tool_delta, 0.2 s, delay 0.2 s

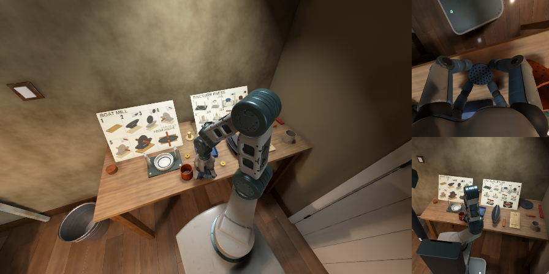R -6 696 397, 0 100 0, -75 0 66, 55, tips 0 -36 157, 38 0 157, 0 38 157, -38 0 158. Base. Camera 714, 0 72 70, 100 0 0

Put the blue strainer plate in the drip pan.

R500500501500500500479t500511497i485500496m500485496r516500495 B500500500
